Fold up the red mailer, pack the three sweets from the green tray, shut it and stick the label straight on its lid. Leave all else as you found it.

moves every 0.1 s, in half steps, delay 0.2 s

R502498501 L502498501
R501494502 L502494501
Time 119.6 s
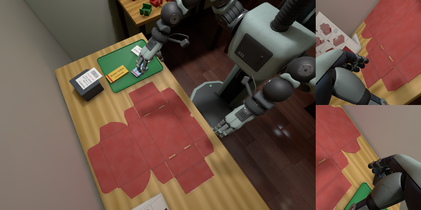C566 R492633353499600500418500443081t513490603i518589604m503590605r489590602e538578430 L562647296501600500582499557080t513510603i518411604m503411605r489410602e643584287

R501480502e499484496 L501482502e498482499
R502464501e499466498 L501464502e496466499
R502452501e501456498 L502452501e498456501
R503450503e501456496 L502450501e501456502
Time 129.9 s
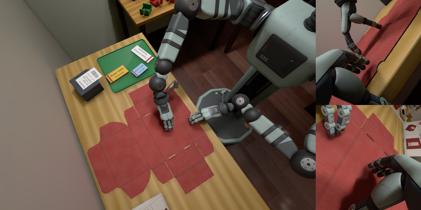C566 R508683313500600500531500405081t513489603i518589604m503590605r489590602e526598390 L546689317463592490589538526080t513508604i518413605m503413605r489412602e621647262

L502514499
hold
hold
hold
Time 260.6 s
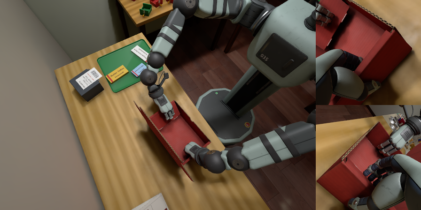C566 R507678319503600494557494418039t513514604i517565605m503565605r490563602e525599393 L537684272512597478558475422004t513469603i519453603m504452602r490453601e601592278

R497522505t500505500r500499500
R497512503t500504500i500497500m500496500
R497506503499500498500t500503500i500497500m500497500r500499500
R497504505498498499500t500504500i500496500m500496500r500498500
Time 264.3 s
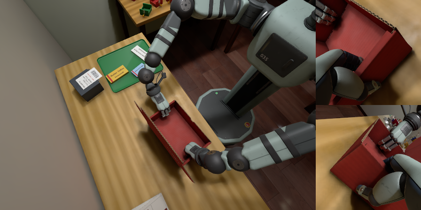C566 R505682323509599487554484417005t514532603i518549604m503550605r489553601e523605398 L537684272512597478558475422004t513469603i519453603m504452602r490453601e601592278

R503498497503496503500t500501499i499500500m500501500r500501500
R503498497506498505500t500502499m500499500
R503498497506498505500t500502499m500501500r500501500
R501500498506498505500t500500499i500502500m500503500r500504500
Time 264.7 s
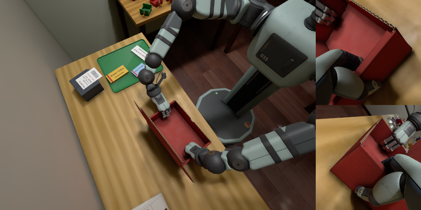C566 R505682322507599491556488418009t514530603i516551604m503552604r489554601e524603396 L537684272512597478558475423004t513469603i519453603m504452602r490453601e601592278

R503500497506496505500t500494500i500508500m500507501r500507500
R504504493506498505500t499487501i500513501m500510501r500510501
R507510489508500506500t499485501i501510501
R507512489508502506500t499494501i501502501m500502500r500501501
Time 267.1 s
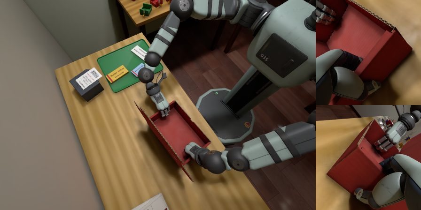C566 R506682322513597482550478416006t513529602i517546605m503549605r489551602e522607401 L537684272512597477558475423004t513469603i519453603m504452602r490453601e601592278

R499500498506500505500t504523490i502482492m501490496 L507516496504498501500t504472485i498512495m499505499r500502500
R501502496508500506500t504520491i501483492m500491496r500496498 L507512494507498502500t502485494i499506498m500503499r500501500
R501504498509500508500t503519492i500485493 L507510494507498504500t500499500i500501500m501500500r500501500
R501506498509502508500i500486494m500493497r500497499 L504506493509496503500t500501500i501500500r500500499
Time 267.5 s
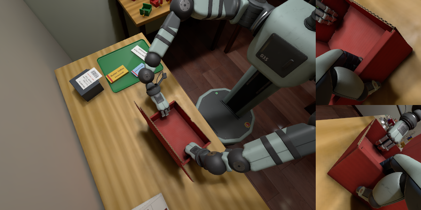C566 R506682322511598485550482416004t513530603i517546605m504547605r490550602e523605399 L538684272511598481559478422004t513469603i519453603m503452603r490452601e602592276

R501506496511502507500t502518492 L502504493509496503500i500499500m501499500r500499500
Ri502487494r500498500 L502500493507496504500
R499508498503500503500 L500496494508498506500m500499500
Rt502518493i499489495 L500474494511498507500t500503500i500497500m500496500r500496500
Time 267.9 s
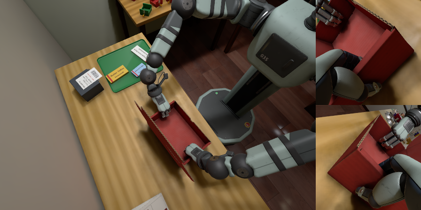C566 R506682322507599491551489415004t513529603i518545605m503547604r489549602e524603397 L537684272509599487561485422007t513471604i519451603m505451603r490451601e604594273

Rm500494498r500497499 L500442494511496509500t500511500i500490501m499489501r500494500
Rt501518493i497490496m500495498 L498418499512494511500t500514500i500483501m499484501r500487500
L492412509512494511500t500513501i499481501m499484502r500483499
R501508502502502499500 L474434525511494509500i499490501m499492502r500488500
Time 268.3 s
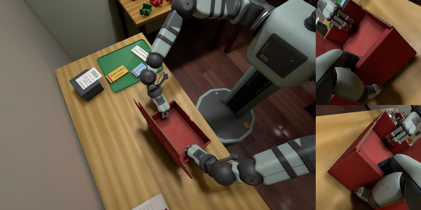C566 R506682322506599491551489415004t513529603i517545605m503547605r489549602e524602397 L537674272503600496564495423025t513479604i519442604m504441604r490444602e609590270

L447466547506492507500i499498500m500498501r500495500
L431488561504492507500i499503500m500502500r500501501
L424494567502492508500m500502500
L427496568502492508500
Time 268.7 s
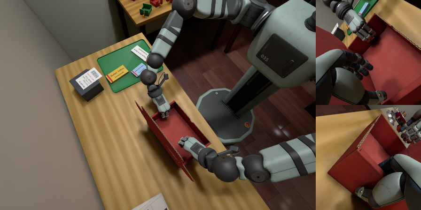C566 R506682322506599491551489415004t513529603i517545605m503547605r489549602e524602397 L527664281497600501568503426041t513487605i518433605m504433605r490433602e607588273

L428496568502492508500
L431496563502492508500
L434498559502494508500
L447502552502496506500
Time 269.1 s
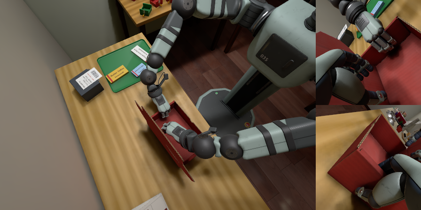C566 R506682322506599491551489415004t513529603i517545605m503547605r489549602e524602397 L511664295492600503572508431040t513487605i517434605m503434605r490434602e598593281

L461506543
L472510533501498502500
L480514529
L485512521
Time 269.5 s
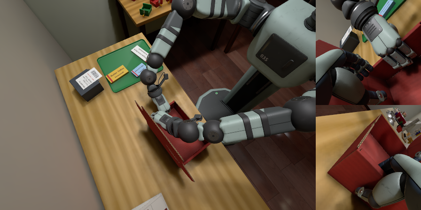C566 R506682322506599491551489415004t513529603i517545605m503547605r489549602e524602397 L501665305489599503573510432040t513487605i517434605m503434605r490434602e592600289

hold
hold
hold
hold
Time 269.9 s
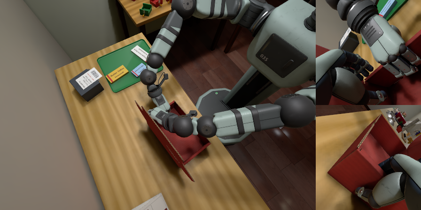C566 R506682322506599491551489415004t513529603i517545605m503547605r489549602e524602397 L499667308489599503573510433040t513487605i517434605m503434605r490434602e590602291

hold
L505498503
L506496505
hold
hold
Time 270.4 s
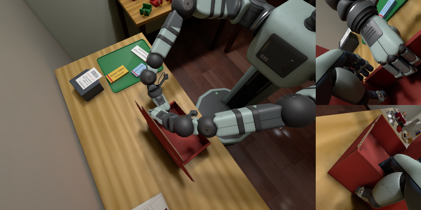C566 R506682322506599491551489415004t513529603i517545605m503547605r489549602e524602397 L499666309489599503573510432040t513487605i517434605m503434605r490434602e590601291

hold
R500506500502498501500t500516494i500490496r501498500 L515486487502496501500
R500504500t500511496i500493497m500497498r500499500 L530472476504492501500
R502502499502498501500t500504499i500498499m500499499 L544458466509488502500
R502500499501496502500t500499500i499500500m500501500r500500499 L551450462511484501500t500502500i500498500m500498500r500498500
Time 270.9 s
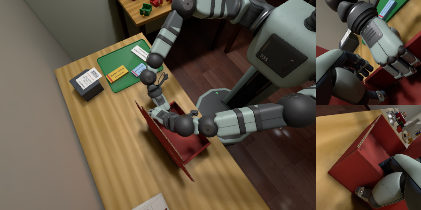C566 R505682322506599492552490415004t513529603i517545605m503547605r489549602e524602396 L501664307488599504574512434040t513487605i517434605m503434605r490434602e593596288

R502500499501496502500i499500500r500501500 L554444457509482503500t500505500i500495500m500495500r500495500e560444451
R502498499501496502500r500501500 L555442454506482507500t500509500i500492500m500491500r500491500
R502496499502496501500i500500499r500501500 L555440454504482507500t500511500i500490500m500489500r500489500
R502492499502496501500t500498500i500502500m500502500r500503500 L555442454504480507500t500512500i500489500m500489500r500489500
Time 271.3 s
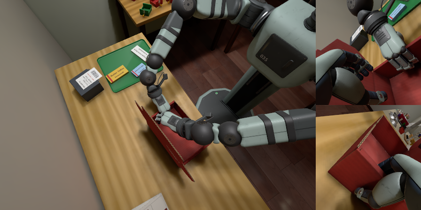C566 R505682322505600493554491416008t513527603i517547605m503548605r489549602e524601395 L511654298485598509582517445045t513490605i517431605m503432605r490431602e606583278

R504478501501494502500t500494500i500507500m500507500r500507500 L553442455505480509500t500512500i500489500m500489500r500489500
R504460501501496504500t499489501i501515500m500511501r500509500 L553442455505482509500t500511499i500492500m500489500r500491500
R504436499504498505500t499487501i501515500m500513501r500510500 L553442455505482509500t500508498i500494500m500491500r500492500
R509422495505502503500t500498501i501503500m500502500r500501500 L553442455505480509500i500495499r500494500
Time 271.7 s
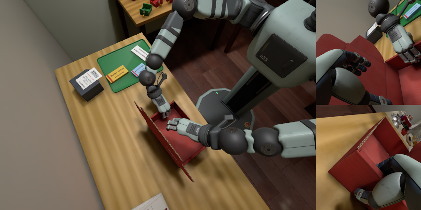C566 R505679321504600494557493418015t513524603i517551605m503552605r489554602e525598395 L522641288477597510587524458074t512504605i518418605m503418605r490417603e622573272

R526440482505514503500t500499500i500501500m500502500r500502500 L551444455504482507500i500496499
R544468466505526503500t500498500i500502500m500503500r500504500e511474501 L548448458502484508500
R554492459505534503500t500492500i500508500m500508500r500509500 L538458468502486506500
R553510461504534501500t500489500i500510500m500511500r500511500 L527472477501490504500
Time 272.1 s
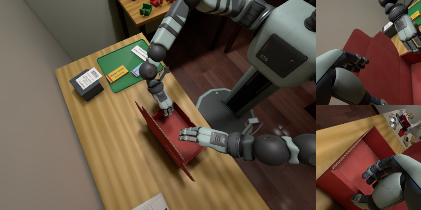C566 R509666319501600497552497414029t513517604i517559605m503559605r489559602e528589396 L532628278470595509591531471080t512510603i518412605m503411605r490410603e638567269

R538542472502524501500t500488500i500511500m500511500r500511500 L514486490501496502500
R521570485500512500500t500488500i500512500m500512500r500511500
R509574495500506500500t500491500i500509500m500509500r500509500 L499498502500500500500
R502562501t500495500
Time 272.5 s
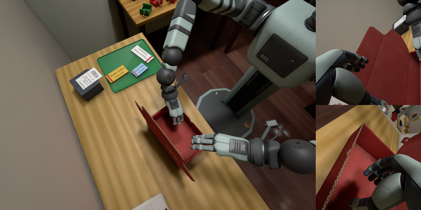C566 R518671311500600500533500406053t512506604i517571605m503571605r489572602e528591392 L537623273467594508591534477080t512510603i518411604m503411605r490410603e643566268

R501546504t500499500
R503534503i500501500
R502528501
R501524502
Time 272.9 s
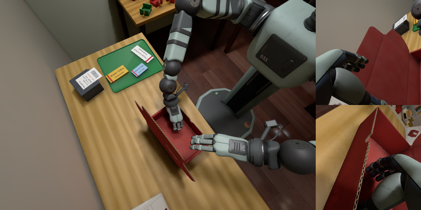C566 R519684311500600500531500405066t512499604i517578605m503578605r489579602e526597390 L537623273467594508591534477080t512510603i518411604m503411605r490410603e643566268

R501518504
Rm500502501
Rt500502500m500503501
hold
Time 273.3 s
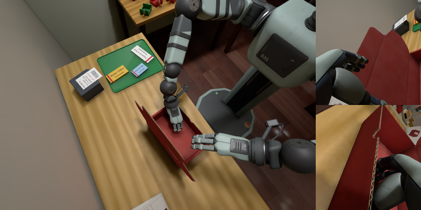C566 R519686310499600499531499405066t512499604i517578605m503577605r489579602e526598389 L537623274467594508591534477080t512510603i518411604m503411605r490410603e643566268

Rt500502501m500504501
hold
Rt500503501 L498500501
Rm500505501 L496500501
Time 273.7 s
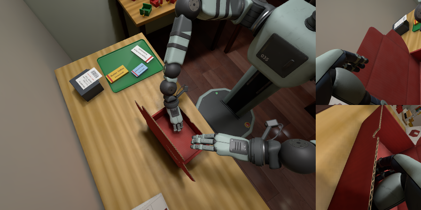C566 R519686310499600499531499405066t513499604i518579605m504577605r489579602e526598389 L537623274467594508591534477080t512510603i518411604m503411605r490410603e643566268

hold
Rt500503500m499506501
Rt500503500m499506502
Rt500503500
Rm499506502 Lt504498501i500498499m500499500
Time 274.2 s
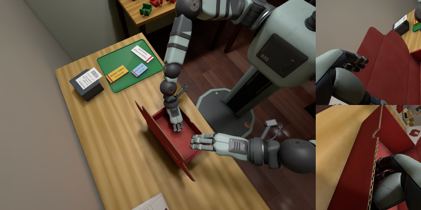C566 R519686310499600499531500405066t513499605i518579605m504577605r489579602e526598389 L537623274467594508591534477080t512510603i518411604m503411605r490410603e642566268

Lt528481502i501492497m500492499r500498499
Rm499507501 Lt548455492i503479488m500481495r499489495
Rt500503500 Lt546432475i504471480m500473490r497480490
Lt517423461i504476480m500474487r496478487
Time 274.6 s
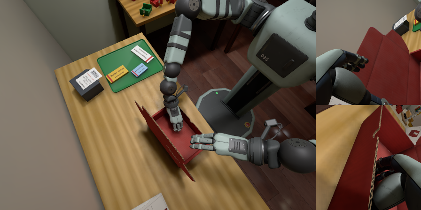C566 R519686310499600498531499405066t513500604i518579605m504577605r489579602e526598389 L537623274467594508591534477080t528502605i518408603m503406605r490409602e642566268

Lt489439465i503486486m500482489r497479484
Rt500503501m499507501 Li501495494m501491492r498488489
Rm499508501 Lt484486493m501493493r499493493
Rm498508501
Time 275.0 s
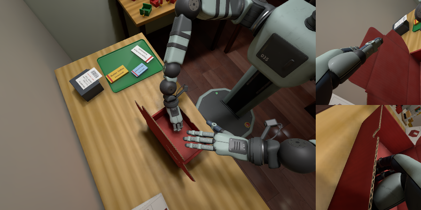C566 R519686310499600498531499405066t513500604i518579605m504578605r489579602e526598389 L537623274467594508591534477028t558421566i522382585m503377592r486383587e642566268

R501520504 L490494503508496498500m500496496
R501522504 L474486510519492494500r500499499
R501524504 L461480516526488490500
Rm498509500 L455478518532486488500
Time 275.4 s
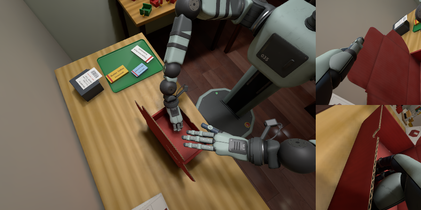C566 R519686310499600499531499405066t513500605i518579605m504578605r489579602e526598389 L535622274468594511592534481023t547413562i522382585m504371586r485379582e640566268

Rt500504500 L457486515532488488500
L460498512531488486500
Ri500498500m500500501 L474514510525490486500
Rt500509501i500495501m501496501 L493532511514496492500
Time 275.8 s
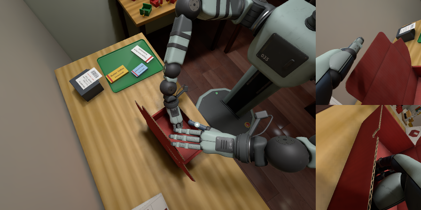C566 R519686310499600499531499405068t513499604i518579605m503581605r489579602e526598389 L526618279474592530596528497023t547413562i522382585m504371586r485378582e631570269

Rt500512501i500494500m501494500 L515536514504500499500
Rt499510501i500496500 L535526525495500506500
Rt499510501 L545518532491500511500
Rt499509501i500498501m500496501 L546520536491500511500e543492489
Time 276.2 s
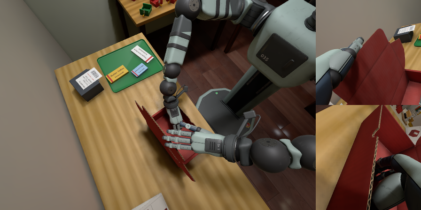C566 R518686310499600499531499405068t514498604i518577605m503581605r489579602e526598389 L526624282478590537597523502024t547413562i522382585m504371585r485378581e632570268

Rt499507501i500499501m500497501 L541524532488500514500r499501501e538498488
Rt499506501m500498501 L533530526482500522500m499502502r499502502
Rt499505501 L524534518478500525500
Rt500508501i500498500m500497501 L516536512479500527500
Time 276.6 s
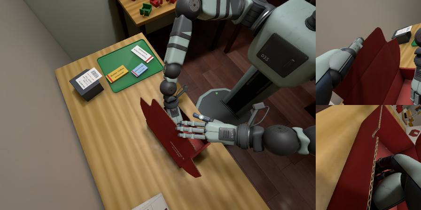C566 R519686310499600499531499405067t513498604i517577606m503580605r489579602e526598389 L536628289467590529594535499024t547413562i522382585m504370584r485377581e641569266

Rt500512501i500496500m500496500 L506536505477500528500
Rt500516500i500494500m500495500 L497536497477500528500m500502503r500502502
L489540491477500528500
Rt500515500 L483546486479500527500m500503504
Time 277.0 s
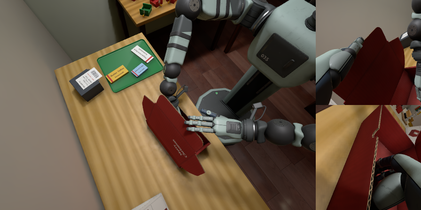C566 R519686310499600499531499405067t513499605i517577606m503580605r489579602e526598389 L538635291447584514584554492024t547413562i522382585m503370584r485378581e642575261

Rt500510500i500497500m500498500 L480556483480500523500r500502503
Rt500505500i500499500 L477568480480498518500m500506507r499505507
Rt500502500m500501500 L475578478485498513500
Rt500500501i501501500 L474586476490500503500m499509511
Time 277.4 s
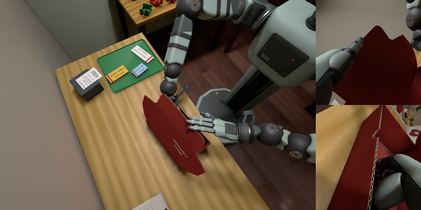C566 R519686310499600499531500405058t512505604i517575605m503576605r489579602e526599388 L535641289428570502568571482026t547413562i522382585m504365578r486372573e635588255

Rt501499500 L472580475495500497500m499509511r498512515
Rt500499500i501502500 L472562477m499508509
Rt499499500i500503500m500502501 L475554480m499507507r498507507
L476546482r498505505e481538499
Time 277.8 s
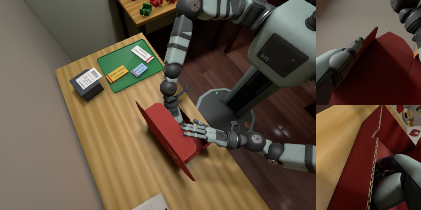C566 R519686310499600500531500405059t514503604i518574605m503576605r489579602e526598388 L530655284424565497564573477023t547413562i522382585m504372586r486378582e627600254

Rt499498500 L481532485m499503503r498504504e484528503
L491518490m499502502e490512503
Ri500502500 Lr499503503e496504501
Lm500501501
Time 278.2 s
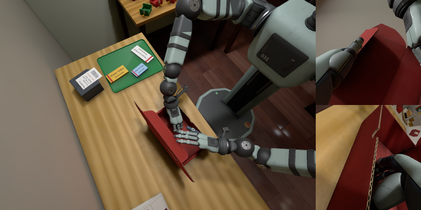C566 R519686310499600499531499405060t513503604i518576606m503576605r489579602e526598388 L526662281424565497564573477021t547413562i522382585m503376591r485380583e624606254

Lr499503503
L503496503m500499500
L516480512i500498497m500499499r499503502
L532464524m500496496
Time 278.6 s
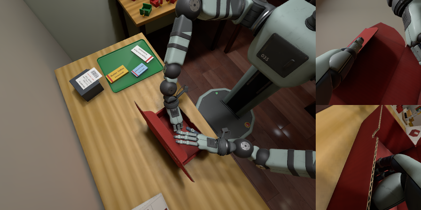C566 R519686310499600499531499405061t513503604i518577606m503576605r489579602e526598388 L526662281425566497564573477021t547413562i522382584m503376591r485379583e624605254

L548452534501498498500m500495495r499502501
L554454521508496493500m500497496r499500501
L555466494519492486500
L550478470523490480500
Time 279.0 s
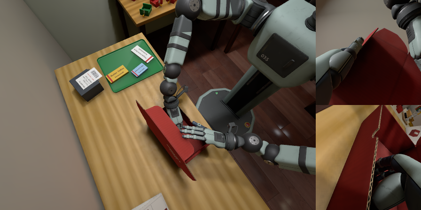C566 R519686310499600499531499405061t513503604i518577606m503576605r489579602e526598389 L533655286425566497565573478023t547413562i522382585m503372587r485381584e630599253

L544486458525488478500m500501500r500501501
L541490454527488477500m500501500
L538492453527488477500m500497496
L539492455525488478500m499496495r501499498
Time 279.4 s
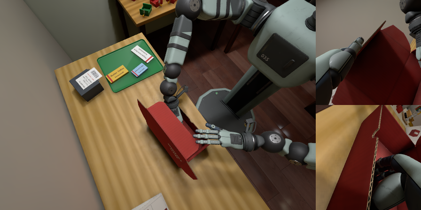C566 R519686310499600499531499405061t513503604i518577606m503576605r489579602e526598388 L545650280436577504577564496022t547413562i522382585m504374590r484380584e648587253

L539492455524488476500r501498497
L535492458523488479500m500497496
L529492464520490482500
L520496475513494488500m500501500
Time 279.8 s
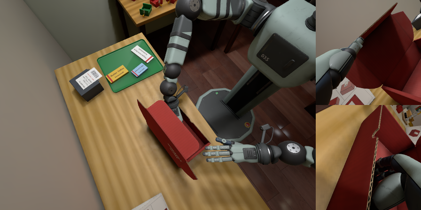C566 R519686310499600499531499405061t513503604i518577606m503576605r489579602e526598389 L555648270449585513586549514022t547413562i522382585m503373589r485380583e659582255

L507498489507496494500m500498497
Lm500501500
Lm500496495
L499500502
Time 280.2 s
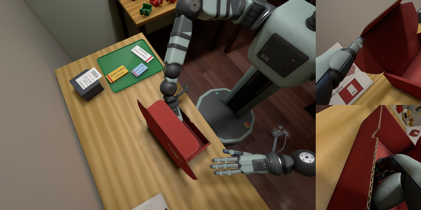C566 R519686310499600499531499405061t513503604i518577606m503576605r489579602e526598389 L559648265455587519589541522022t547413562i522382585m504375590r485379582e662580256

hold
hold
L497500503
hold
